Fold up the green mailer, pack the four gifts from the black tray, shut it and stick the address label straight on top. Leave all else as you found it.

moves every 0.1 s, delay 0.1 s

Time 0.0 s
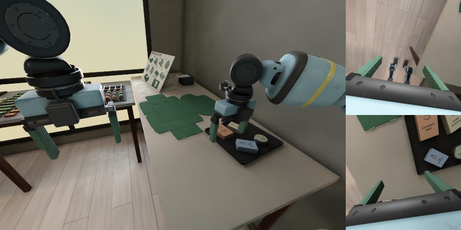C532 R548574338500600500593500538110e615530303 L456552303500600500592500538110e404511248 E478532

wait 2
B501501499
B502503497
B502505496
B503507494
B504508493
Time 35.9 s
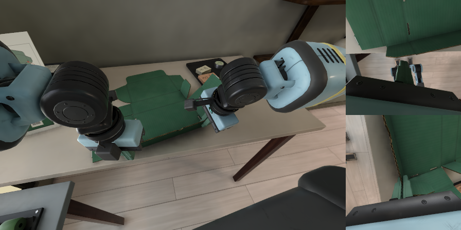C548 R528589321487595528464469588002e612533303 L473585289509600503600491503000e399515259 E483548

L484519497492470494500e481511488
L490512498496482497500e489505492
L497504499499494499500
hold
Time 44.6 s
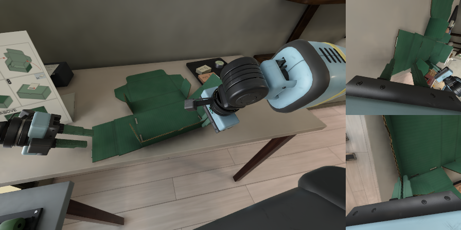C548 R528588321487595529464468588002e612533303 L439588305568567530562426527044e367543220 E483548

R502498501497500505500 L509506504
R502498500497500505500 L515503507e504498512
R501498500498500504500 L519501508e506497516
L518499508e506498515
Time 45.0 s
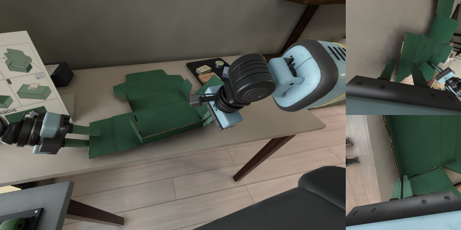C548 R529588321480595525466469589002e616534301 L443590307568567530562426527044e369543223 E483548

L506491502e502496505
L493484497500500499460e497494493
R499501500500500498500 L491487496500500499460
R499502499501500495500 L496495498500500500463
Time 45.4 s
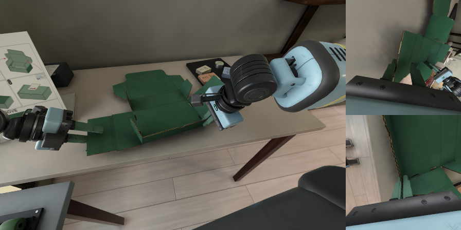C548 R529588321480595526466469589002e617534300 L444586308568567530561426527030e369542225 E483548

R498503499502500494500
R499503500502500494500 L501499501499500502500
R501502501501500495500 L503493502495500511500
L508483504491500521500
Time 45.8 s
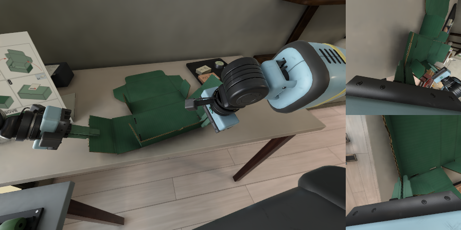C548 R528589321486595529464468588002e613533303 L445585308567569529563427528002e369541225 E483548

R503502501 L514477507488500528500
L518475509486500531500e539448552
L522474510486500531500e551448554
R502502500 L525475511487499528500e559454549
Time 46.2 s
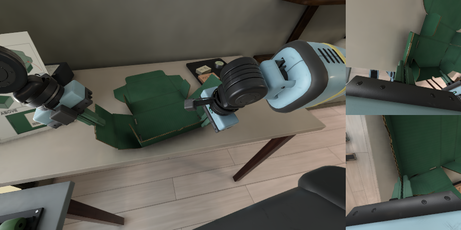C548 R528588321486595529463468587002e612533304 L452575311533593514586464537002e380524242 E483548

L528477511489499525500
L530479512490499521500
L532484514493499516500
L533488514495499511500
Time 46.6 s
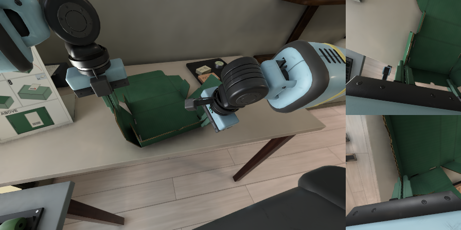C548 R528588321485595529463468587002e613533303 L464566317498600499592502540002e406509262 E483548

L532493514497499506500
L529496513
L518497508
L506497502501499496514e501497499
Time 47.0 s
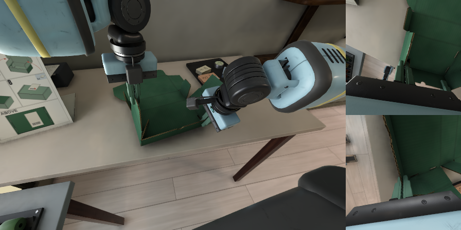C548 R528588321484595528465468588002e614534302 L476565322488599496591513539002e426507270 E483548

L491495496503499490500
L478493490506498484500
L467495486508499480500
L464496484509500478500
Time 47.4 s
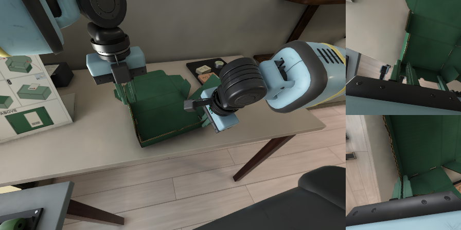C548 R528589321488595529463468588002e612533304 L470562319503600502591496540016e417506266 E483548

L465491484508500479500e435515459
L467486486507501482540e449514461
L477487496505509490540e473511478
L487491507504519498540e496507499
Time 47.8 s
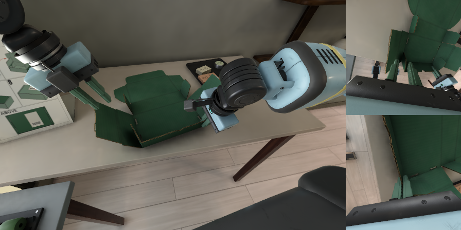C548 R528589321488595529463468588002e612533304 L456558313531594513587466536031e390512250 E483548

L498496518503527505540e515503517
L503501524503531508540e526503527
L505505526503533509529e531503529
L504504527504534509500e532502526
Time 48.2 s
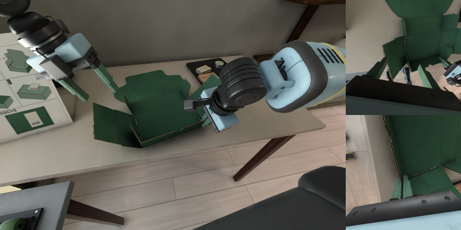C548 R528589321488595529463468587002e612533304 L455556321528596505596472497089e393515254 E483548

L504504527504534509500e535501525
L505503527503534509500
L504504527503533509500
L504504527504533509500
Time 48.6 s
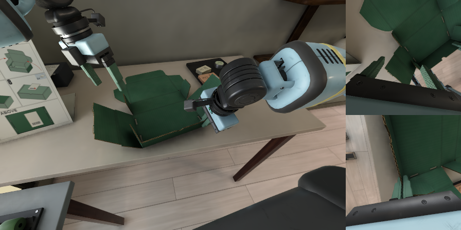C548 R528589321488595529463469587002e612533304 L457558333517599498584485448096e409516266 E483548

L504505526504534509500
L504508524504533508500
L503518522504527507500
L502529518503518505500e521511508
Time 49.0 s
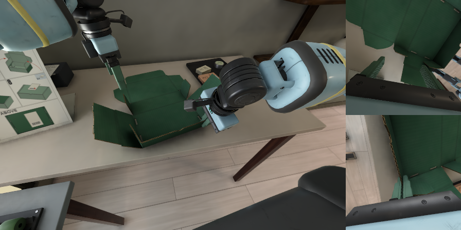C548 R528589321488595529463469587002e612533304 L458561344504600498552496414096e426518273 E483548

L501534511501510503500
L500533504
L499521500501500500500
L499507500
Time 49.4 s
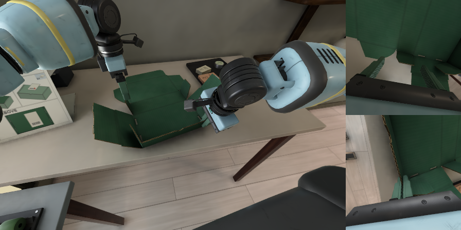C548 R528589321488595529463469588002e612533304 L459575347500600499540499408096e431524276 E483548

hold
hold
R499501501495500497500 L501509499
R499502502490500495500 L500518498
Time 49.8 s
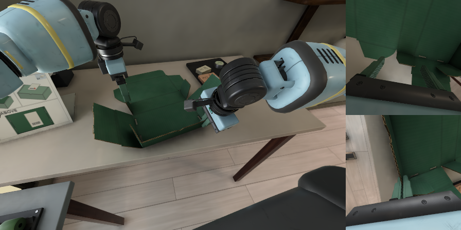C548 R528589321488595528463469588002e612533304 L458576347500600500540500409096e429525276 E483548

R498503504487500493500 L499525497
R498503505485501492500 L499527496500499500500
R499505504486501491500e481495510 L500526497
R499506503489500492500 L499522498499499500460
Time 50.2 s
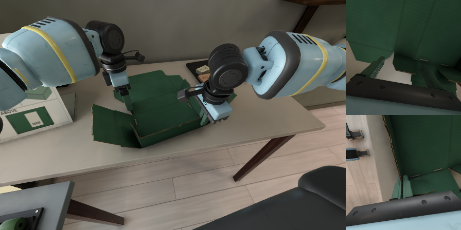C548 R527589323496600509462490592002e606532307 L458586346500600500541500409096e426530276 E483548

R500506502493500494500 L499513499500500500460
L500505500500500500460
L500500500500500500460
L501499500500500500490
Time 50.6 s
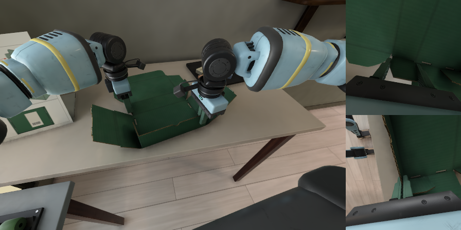C548 R527589324500600501461499592002e602531309 L458591346500600500541500409063e425533276 E483548

L501499500500500500490
L501499500501500500490
L501497498507500503500
L502495496514500506500e477483491
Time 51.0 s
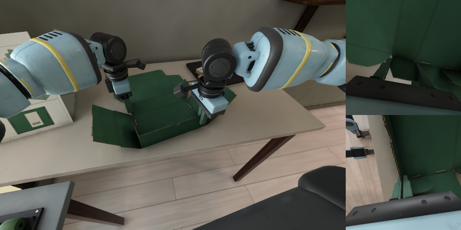C548 R527589324500600501461499592002e602531309 L458591345499600502541502409062e425533276 E483548

L503494493517500508500
L504494491518500508500
L505495490518501507500
L505496490517501507510
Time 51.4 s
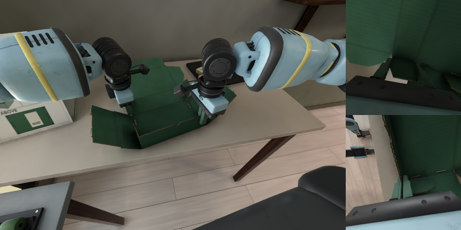C548 R527589323500600500460500592002e602531309 L459588342486595528540531414062e415525272 E483548

L506498490517502508504
L506499489515502507507
L506497488504501502500
L506494486491500496505e499494498
